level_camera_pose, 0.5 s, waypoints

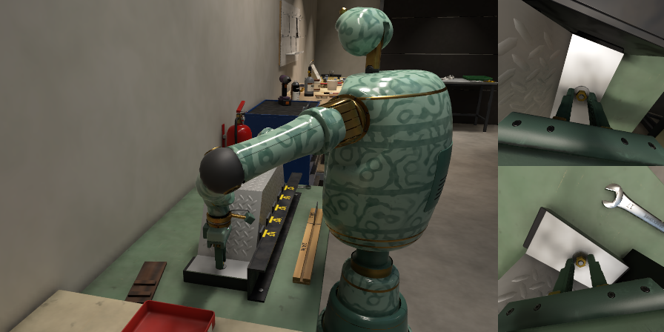R 78 606 1618, 1 100 0, 83 -1 55, 26. L -83 605 988, 1 100 1, -15 1 -99, 26. Base. Camera 667, 0 31 95, 100 0 0
R519651654501600500583499555026 L479651497501600501485501401026 B500500500

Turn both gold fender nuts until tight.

R519651655501600500536499593026 L479651497500600501547501412026
